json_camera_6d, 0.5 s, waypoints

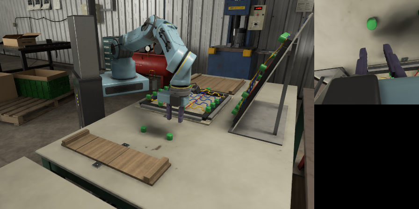R 75 48 744, 0 93 36, -85 -19 49, 32. Base. Camera 375, 0 -93 -36
{"arm": {"position": [0.075, 0.048, 0.744], "rotation": [-0.529, 0.303, -0.792, -0.848, -0.190, 0.494], "gripper": 0.032}, "base": [0.000, 0.000, 0.000]}

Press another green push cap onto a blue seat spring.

{"arm": {"position": [0.057, 0.073, 0.728], "rotation": [-0.526, 0.305, -0.794, -0.851, -0.188, 0.491], "gripper": 0.032}, "base": [0.000, 0.000, 0.000]}
